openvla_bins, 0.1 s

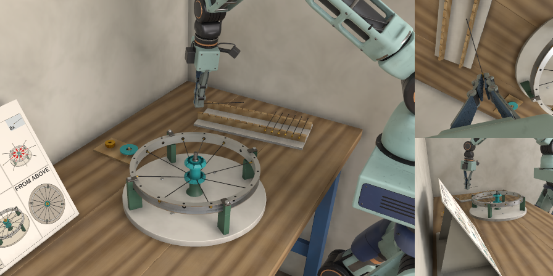R -25 -112 1398, -11 79 60, 22 61 -76, 5. Base. Camera 752, 3 -86 -51

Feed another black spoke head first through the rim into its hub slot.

105 123 124 128 151 151 0 128 128 128
